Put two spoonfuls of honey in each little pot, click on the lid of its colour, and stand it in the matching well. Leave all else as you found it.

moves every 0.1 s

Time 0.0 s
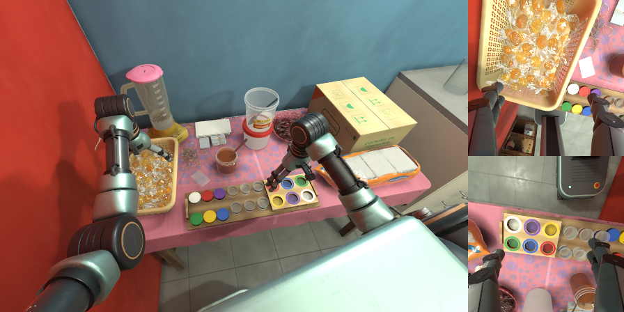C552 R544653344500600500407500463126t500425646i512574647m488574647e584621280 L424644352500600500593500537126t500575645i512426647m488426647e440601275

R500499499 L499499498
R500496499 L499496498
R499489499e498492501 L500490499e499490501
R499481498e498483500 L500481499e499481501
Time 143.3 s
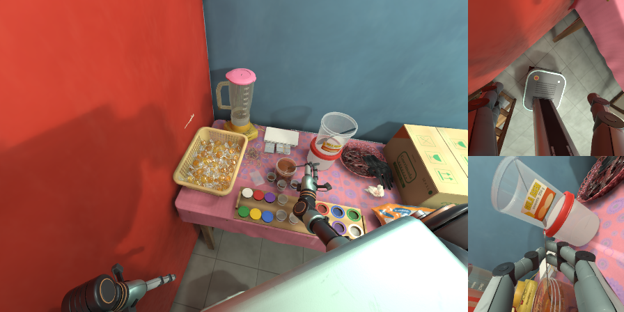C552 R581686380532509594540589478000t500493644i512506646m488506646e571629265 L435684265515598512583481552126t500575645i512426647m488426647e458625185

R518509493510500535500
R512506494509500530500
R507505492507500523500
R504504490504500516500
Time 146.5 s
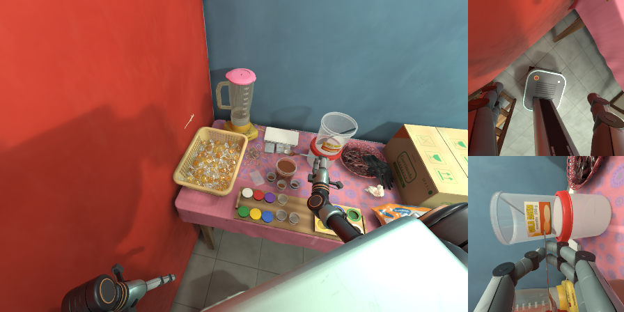C552 R587676382527510596498600490000t500493644i512506646m488506646e583625261 L435684265515598512583481552126t500575645i512426647m488426647e458625185

R500508501
R500509501
R500509500500500501500
R499509499
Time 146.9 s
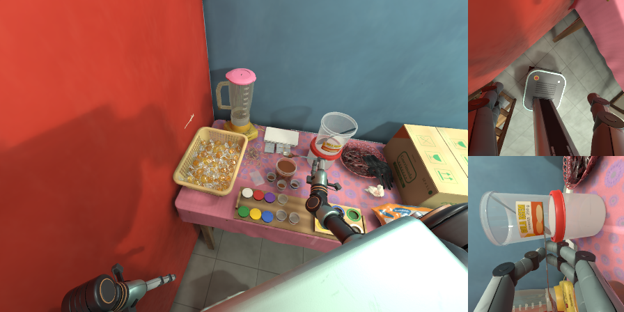C552 R587680383527510596497600490000t500493644i512506646m488506646e580626264 L435684265515598512583481552126t500575645i512426647m488426647e458625185

R500509499
R500509499
R500508498
R499509497t500523487m500480489
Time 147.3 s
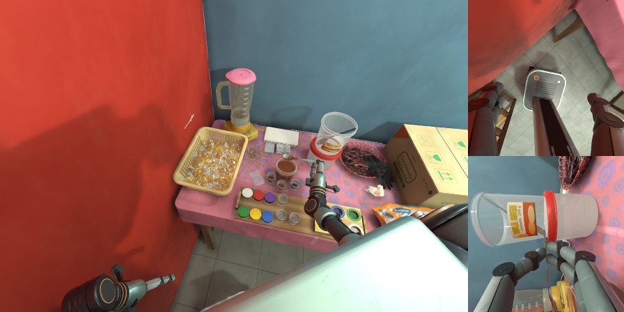C552 R587684383527510596497599490000t500493644i512506646m488506646e577627266 L435684265515598512583481552126t500575645i512426647m488426647e458625185

R499509497
R500508496
R507506486
R514504474
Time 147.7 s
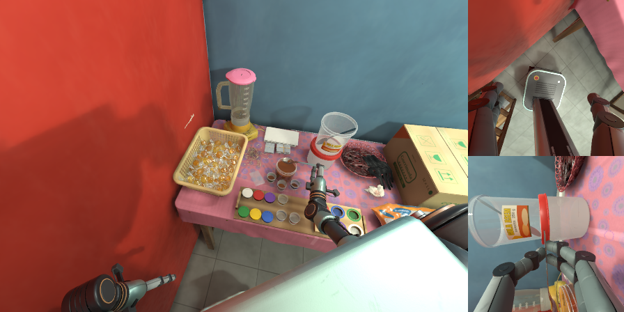C552 R589688379527510596497599490000t500493644i512506646m488506646e576627266 L435684265515598512583481552126t500575645i512426647m488426647e458625185

R522504459
R527503451
R522503459
R511500479500500499500
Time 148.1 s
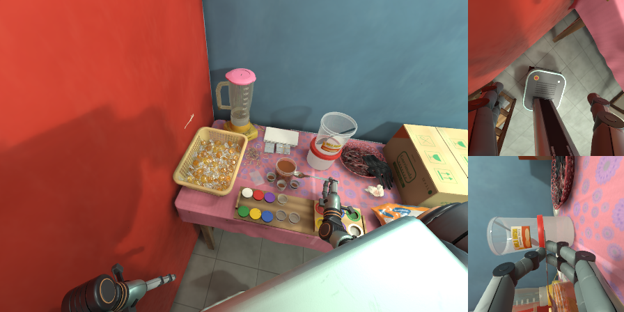C552 R598690363527510596497599490000t500493644i512506646m488506646e584625255 L434684265515598513583481552126t500575645i512426647m488426647e458625186

R503493493498500491500
R498485499496500482500
R494478501493500474500
R490475502491500469500
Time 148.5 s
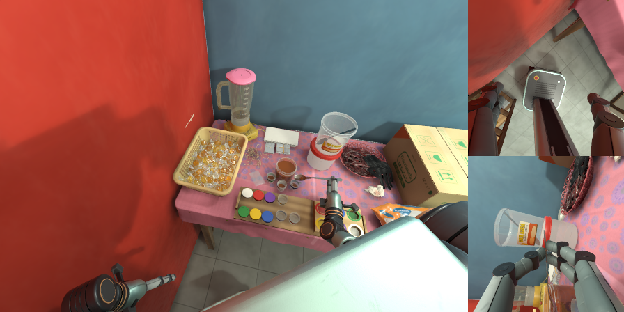C552 R597683362530510595525595482000t500493644i512506646m488506646e588623250 L435684265515598512583481552126t500575645i512426647m488426647e458625185

R484473503491500465500
R478475505491500464500
R473477507490500464500
R467478509490500463500
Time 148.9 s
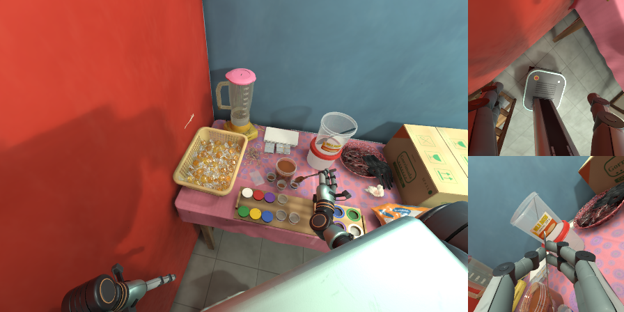C552 R588673365534507594568568471000t500493644i512506646m488506646e586623247 L435684265515598512583481552126t500575645i512426647m488426647e458625185

R466481509491500465500
R470486508492500470500
R477490506494500478500
R485491504496500487500
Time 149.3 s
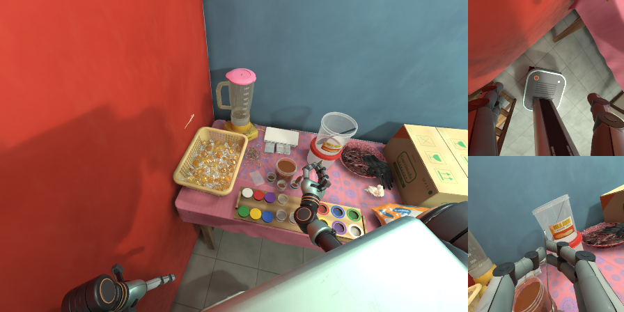C552 R577668368536503593587534465000t500493644i512506646m488506646e578627248 L435684265515598512583481552126t500575645i512426647m488426647e458625185

R490490502498499492500
R492490501498499493500
R493491501498500493500
R492490502498500494500
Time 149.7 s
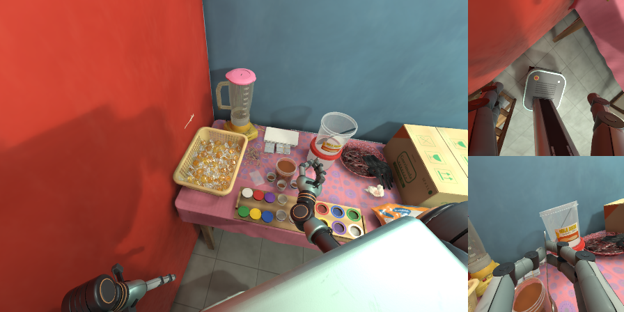C552 R574665369536503593590525464000t500493644i512506646m488506646e576628247 L435684265515598512583481552126t500575645i512426647m488426647e458625185

R492490502499500494500
R492491501499500494500
R491491501498500493500
R491491502498500493500
